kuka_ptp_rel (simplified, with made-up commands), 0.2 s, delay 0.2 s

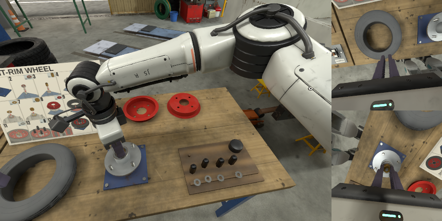R joints 101 -5 -106 82 -76 75 153, 403 94 940, 0 0 -100, 94 35 0, 21. L joints 110 84 -103 127 96 -94 43, 331 359 998, 0 0 -100, 0 -100 0, 12. Torso joints 394. Base. Camera 149 -13 1364, 68 -11 -72, -16 -99 0

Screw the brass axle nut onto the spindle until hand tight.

R: PTP_REL {A1 0.10, A2 -0.01, A3 -0.06, A4 0.12, A5 0.02, A6 -0.05, A7 0.82}
R: GRIP(36.1)
L: PTP_REL {A1 0.03, A2 0.05, A3 0.03, A4 0.09, A5 0.01, A6 -0.03, A7 0.04}
